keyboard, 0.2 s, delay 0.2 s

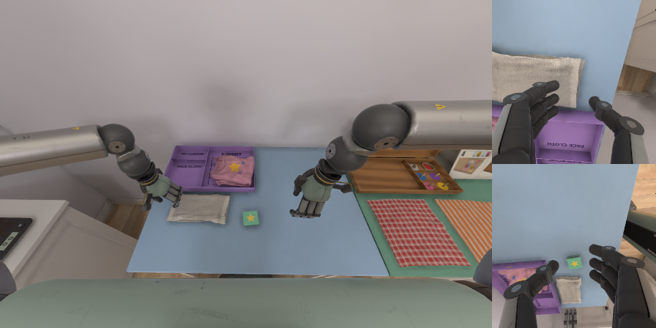R 168 485 228, -18 98 0, -2 0 -100, 47, tips 0 -33 145, 23 32 147, 0 32 146, -23 32 147. L -305 588 287, 2 100 0, -100 2 2, 46, tips 0 33 145, 23 -31 147, 0 -31 147, -23 -31 147. Base. Head 0 52. Camera 1449, 0 79 62, 100 0 0

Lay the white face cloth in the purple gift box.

L> d2 f17 w1 l2 x9 thumb 0 1 0 index 0 1 0 middle 0 1 0 ring 0 1 0
